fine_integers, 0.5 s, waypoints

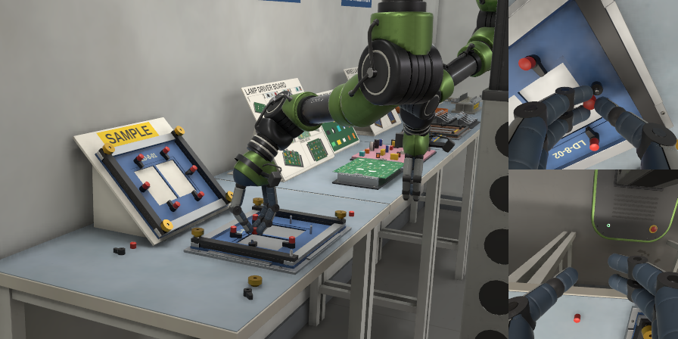R 122 -227 82, 0 0 -100, -17 98 0, 30, tips 0 -24 146, 12 23 147, -12 23 147. L 359 113 52, 0 0 -100, 61 79 0, 2, tips 0 10 145, 12 -9 147, -12 -10 147. Base. Camera -228 1308 468, 43 -88 -22, -89 -45 3
12209,-22729,8157,2741,-31276,-6,2994,0,-2405,14565,1152,2324,14690,-1152,2275,14671,35949,11275,5158,10079,29743,15,204,0,976,14545,1152,-920,14712,-1151,-957,14699,0,0,0

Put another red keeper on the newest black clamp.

12227,-22735,8152,2948,-31271,-25,2973,0,-2411,14561,1152,2334,14684,-1151,2285,14665,36125,12010,4710,10112,29734,38,0,0,605,14388,1152,-598,14547,-1152,-688,14549,-3,-36,-4
